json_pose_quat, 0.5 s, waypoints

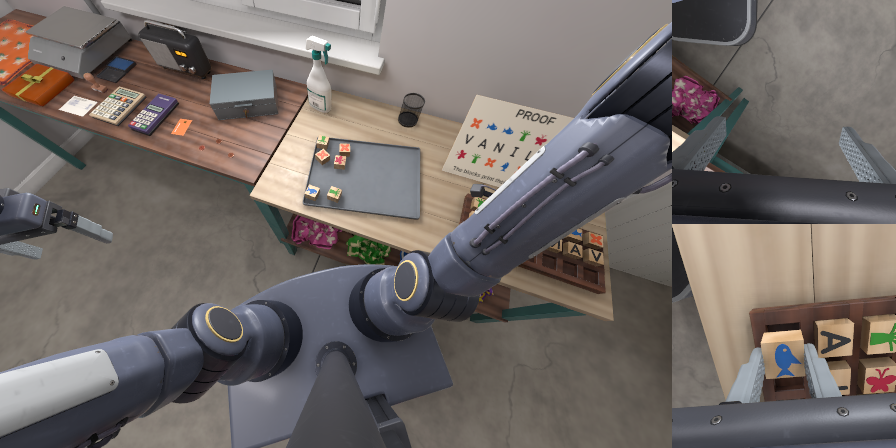R 187 -478 72, 0 0 -100, 81 -59 0, 36. L 289 412 294, 0 0 -100, 0 100 0, 110. Base. Head -14 66. Camera 29 -15 709, 40 -10 -91, -25 -97 0
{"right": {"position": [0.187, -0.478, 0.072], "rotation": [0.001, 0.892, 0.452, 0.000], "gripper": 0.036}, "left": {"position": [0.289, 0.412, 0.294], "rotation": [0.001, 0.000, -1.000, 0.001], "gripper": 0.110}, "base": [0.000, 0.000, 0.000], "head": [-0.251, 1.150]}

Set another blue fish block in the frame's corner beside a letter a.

{"right": {"position": [0.187, -0.478, 0.048], "rotation": [0.000, 0.890, 0.455, -0.001], "gripper": 0.029}}
